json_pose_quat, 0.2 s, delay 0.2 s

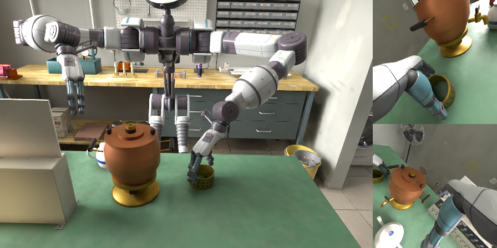R 654 -290 1146, 0 0 -100, 95 31 0, 119, tips 22 -24 146, 29 138 150, 6 140 149. L 693 165 883, -1 1 -100, -79 62 1, 116, tips 21 10 153, 30 -126 155, 6 -127 155. Base. Camera 1518 78 1482, -90 2 -43, 1 100 2
{"right": {"position": [0.654, -0.290, 1.146], "rotation": [0.001, 0.587, 0.809, 0.002], "gripper": 0.119, "thumb": [0.022, -0.024, 0.146], "index": [0.029, 0.138, 0.150], "middle": [0.006, 0.140, 0.149]}, "left": {"position": [0.693, 0.165, 0.883], "rotation": [0.001, 0.438, -0.899, -0.004], "gripper": 0.116, "thumb": [0.021, 0.010, 0.153], "index": [0.030, -0.126, 0.155], "middle": [0.006, -0.127, 0.155]}, "base": [0.000, 0.000, 0.000]}

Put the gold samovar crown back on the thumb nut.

{"right": {"thumb": [0.021, -0.024, 0.146], "index": [0.030, 0.143, 0.146]}, "left": {"position": [0.693, 0.165, 0.867], "rotation": [0.000, 0.438, -0.899, -0.003], "index": [0.029, -0.126, 0.155]}}
